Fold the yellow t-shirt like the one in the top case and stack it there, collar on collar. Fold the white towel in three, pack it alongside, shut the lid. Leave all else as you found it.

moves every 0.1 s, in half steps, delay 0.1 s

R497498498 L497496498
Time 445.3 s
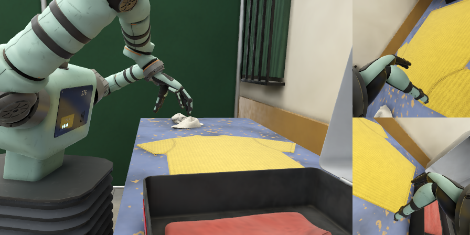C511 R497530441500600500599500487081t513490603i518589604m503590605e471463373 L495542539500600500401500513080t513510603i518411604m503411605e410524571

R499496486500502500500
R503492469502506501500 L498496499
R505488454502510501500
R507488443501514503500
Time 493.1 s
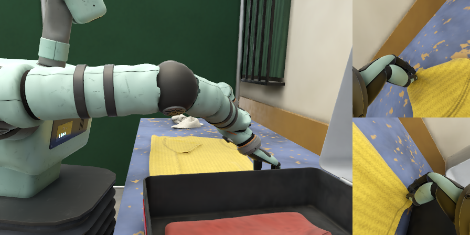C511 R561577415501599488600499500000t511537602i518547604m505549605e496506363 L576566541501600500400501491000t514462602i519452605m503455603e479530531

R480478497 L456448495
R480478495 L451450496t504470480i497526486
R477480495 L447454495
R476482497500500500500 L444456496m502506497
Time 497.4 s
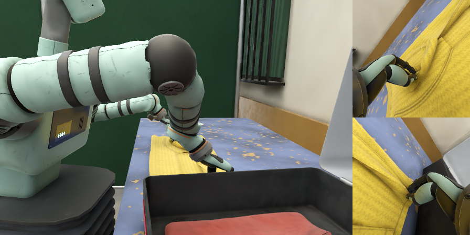C511 R530581413503600493600497500000t511537602i518547605m505549605e495498353 L498579535506600500401506491000t514461602i519451606m503458603e400551536

R501496498501500505500t502491503i499504501m498502500 L501494498500500507500t498509502i499500499m501493502
R499496497501500505500t503484503i500510501m499508500 L501494498499500506500t498516502i499494499m501487502
R499496497501500505500t502489502i500506501m500503501 L501494498499500506500t499511502i500497500m500494502
R498496499501500505500t501491500i500507500m500506500 L499496497501500505500t500510501i500493501m500493501
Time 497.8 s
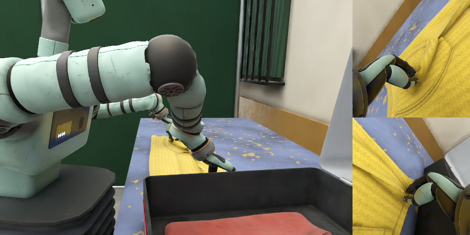C511 R531580413499600494600501500017t513525605i518554606m503554605e495498352 L499579535501600499400501491014t512474604i518448605m504447605e403547539

R500494500502500504500t500499500i500501500m500501500 L499496497501500505500t500503500i500497500m500498500
R501494498502502504500t499495500i500505500m500506500 L498494499499500506500t500506500i500493500m500493500
R499496497501500505500t499499500i500502500m500502500 L500494500499500506500t500501500i500499500m500499500
R498496499501500505500t500494500i500507500m500507500 L501494498499500506500t500505500i500494500m500495500
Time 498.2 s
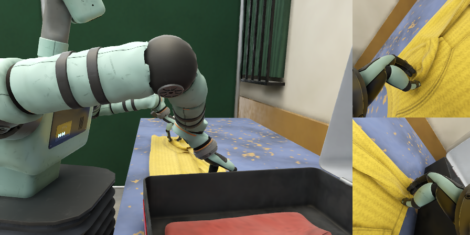C511 R531580413495600495600505500025t513520605i518558606m503558605e495498351 L499579535496600499400496491025t512479605i518442605m504442606e405545541

R500496500501500505500t500499500i500501500m500501500 L501494498500500507500t500502500i500498500m500499500
R499496497501500505500t500494500i500505500m500506500 L501496498501500505500t500507500i500493500m500493500
R499496497501500505500t500491500i500508500m500508500 L498496499500500507500t500510500i500491500m500490500
R491498499504496512500 L490498496499500513500
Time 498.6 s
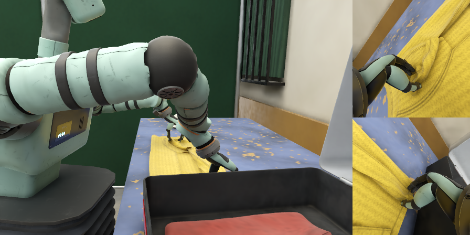C511 R531580413490599496600510500037t513515605i518564606m503565606e495499350 L499579535490600499401490491037t512486605i518435605m503435606e407541543

R482500498508494517500 L481502493498500518500
R476500497505496510500 L472500492
R470498496e500506488 L466498494
R467496496e500502493 L464496494
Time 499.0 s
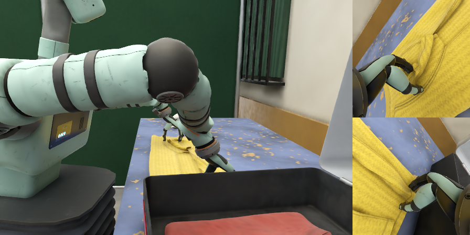C511 R526580413483599499598517503047t513510605i518569606m503569605e495500346 L494579534483598498402482491047t512491605i518431605m503430606e405538543

R469496497 L462496493499500502500
R470496496501500503500 L465496493
R470498496 L465498493
R469498497500500500500 L465496493e472508485
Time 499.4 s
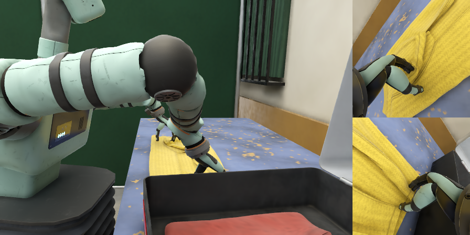C511 R520580412482598500598518503047t513510605i518569606m503569605e494499345 L486579532482598498402482491047t512491605i518431605m503430606e398538541

R469496497 L464496494
R469496497 L464496494
R468498495 L462498493
R468498495 L464496494
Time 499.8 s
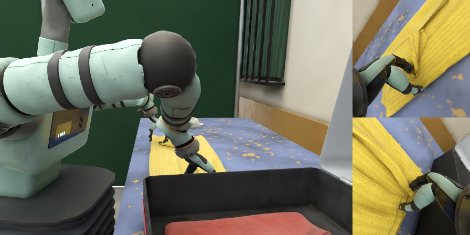C511 R513580412482598499598518503047t513510605i518569606m503569605e494497345 L478579531482598498402482491047t512491605i518431605m503430606e390539536

R472494497 L466492494
R483472501 L480474495501500498500
R492450505499500497500 L495454497500500496500
R496442507500500496500 L500446500500500496500
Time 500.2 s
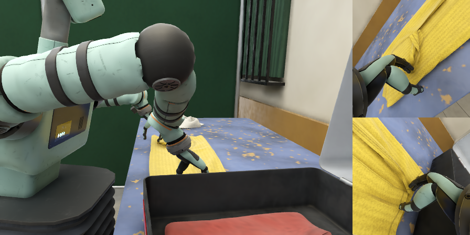C511 R509575412484599499599516503047t513509605i518569606m503569605e493493345 L474574530484599498402484491047t512491605i518431605m503430606e385536535

R496446507500500496500e493480500 L500450500e504478509
R498464503e494480499 L499468497
Re497488505
hold
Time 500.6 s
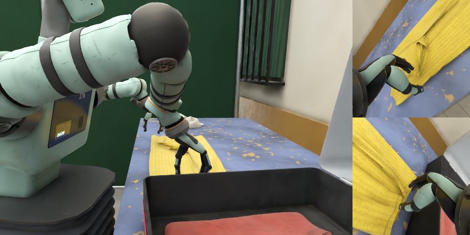C511 R509568413485599499599515503047t513509605i518569606m503569605e492488345 L474568530485599499402485491047t512491605i518431605m503430606e386533536

L498496499
L498496499501500498500
hold
hold
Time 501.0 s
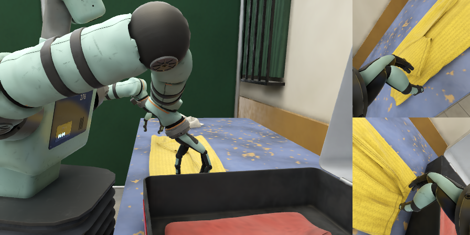C511 R509567413485599499599515503047t513509605i518569606m503569605e492488345 L474568530485599499401485491047t512491605i518431605m503430606e386533536

hold
L498496499
hold
B499502498
B495508491
B490517482
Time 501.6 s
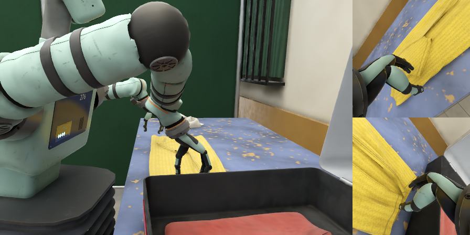C511 R509568413485599500599515503047t513509605i518569606m503569605e490488345 L475567530485599499401485492047t512491605i518431605m503430606e386533537

B485526472
B480534464
B476541457
B474547450
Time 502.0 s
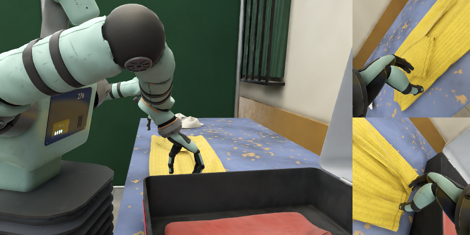C511 R502567416485599501599515493047t513509605i518569606m503569605e476488352 L479567537485599500401485501047t512491605i518431605m503430606e393533554

B471552444
B469555441
B469557439
B469558438
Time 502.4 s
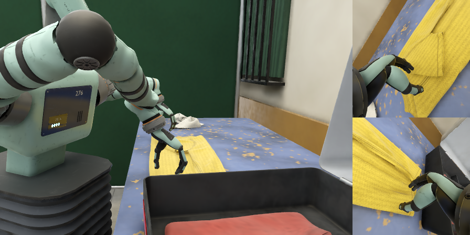C511 R492567424486599503596515476047t513509605i518569606m503569605e453488366 L490567547485599503403485518047t512491605i518431605m503430606e409533579

B469557440
B469554443
B472550447
B475545452
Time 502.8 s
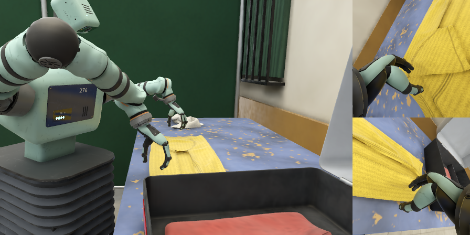C511 R482567435487599506590515459047t513509605i518569606m503569605e434488383 L503568556486599505408485536047t512491605i518431605m503430606e428533601

B478538459
B482530467
B487522476
B492514485
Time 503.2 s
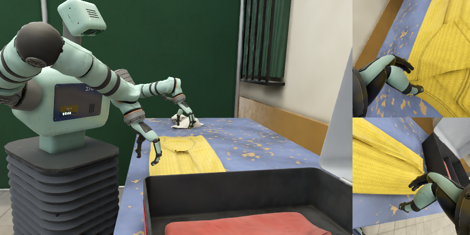C511 R477567442487599507585515449047t513509605i518569606m503569605e424488395 L512568560487599507413485546047t512491605i518431605m503430606e441533613

hold
hold
hold
hold
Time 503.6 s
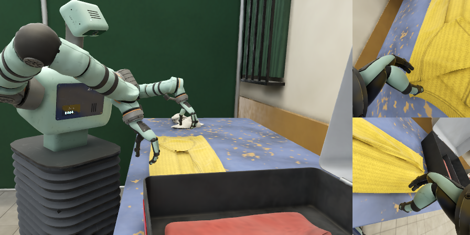C511 R476568443488599508584515447047t513509605i518569606m503569605e423488396 L513567560487599507413485548047t512491605i518431605m503430606e443533614

hold
hold
hold
hold
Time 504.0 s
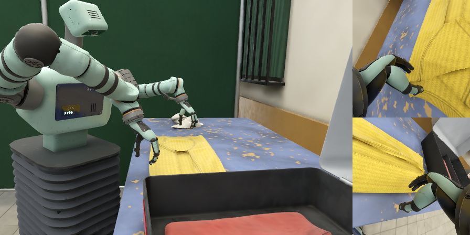C511 R476567443488599508584515447047t513510605i518569606m503569605e423488396 L513568560487599507413485548047t512491605i518431605m503430606e442533614

hold
hold
R501496494498504499500 L508498486500504500500
R505496489498510499500 L518500471498508499500
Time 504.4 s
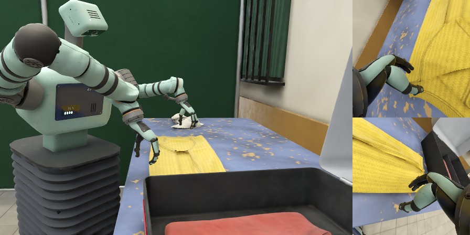C511 R476568443488599508584515447047t513509605i518569606m503569605e423488396 L513567559487599507414485548047t512491605i518431605m503430606e444533614

R506496483498512499500 L522502460498510499500
R508496479498514499500 L521502454498510499500
R509496477498516499500 L521500450498510499500
R507496476497518498500 L521500447498512499500
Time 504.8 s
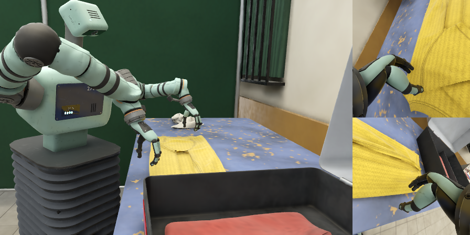C511 R479567439489599508578513439047t513509605i518569606m503569605e424488396 L519569550488599507417486555047t512491605i518431605m503430606e456532612

R508496475497518498500 L519500441497514498500e563502482
R511496474498520496500 L521500435498514496500m500501500e568502476
R512496472498520496500 L521500431498514496500
R512498470497520498500 L519500427497516498500
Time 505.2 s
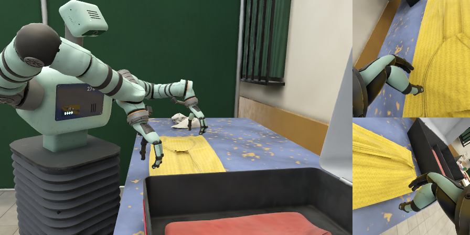C511 R482567433492599507568511428047t513509605i518569606m503569605e424488397 L524570537490599508423487563047t512491605i518431605m503431606e471531608

R512498470495522497500 L516500423497518498500
R513498471495524497500 L514500419497518498500
R513500471497524498500 L513500417496518500500
R512502470497522498500 L514500412496518500500e574470444
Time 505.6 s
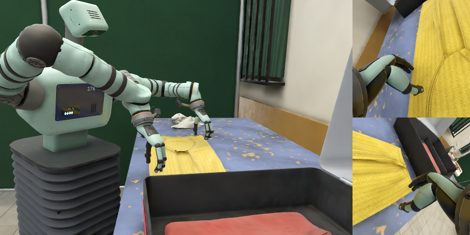C511 R485567426494600505555508417047t513509605i518569606m503569605e425489398 L529571519491599508433488573047t512491605i518431605m503431606e488524599

R512502470495522497500e503506502 L512500411495518497500e570476439
R512502470495522497500 L510498410495518497500t500499500e564496438
R509506473497520498500 L510498410494520499500e559532430
R508508475497520498500t500501500i500499500 L508500406494520499500e553564425
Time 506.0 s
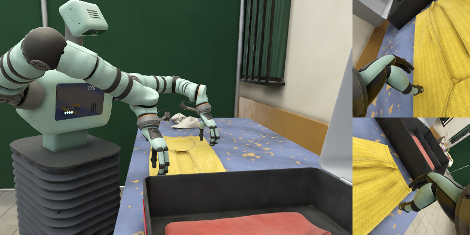C511 R489569419497600503540505408047t513509605i518569606m503569605e427491399 L533572500493600507443490582047t512491605i518431605m503431606e503523585

R510508476497518498500 L505500404497520498500
R508510479497516498500 L503500403497520498500
R504510482497516498500 L503498403494520499500
R502512485498516496500 L502498405494520499500
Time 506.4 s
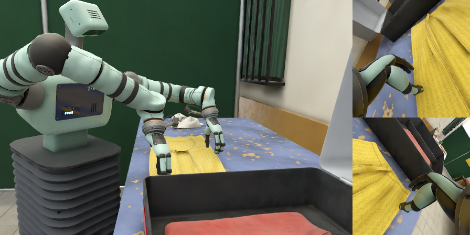C511 R491571414498600502527502404046t513510605i518568606m503569605e429493401 L535572479495600506456492589046t512490605i518431605m503431606e512536567

R499512490498512496500 L501498407497520498500
R500510493498510499500 L500498408497520498500
R499504495 L499500410495520497500
L497500414495518497500
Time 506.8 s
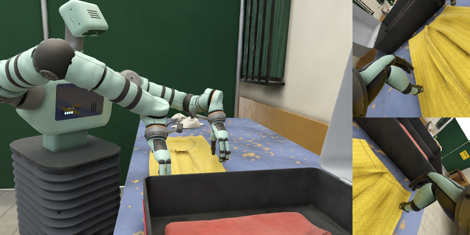C511 R492574412499600501518501402046t513510605i518568606m503569605e430496401 L537573459496600505469494595046t512490605i518431605m503431606e517542548

L497498416497516498500
L497500421497516498500
L495500424497516498500
L495500427497516498500
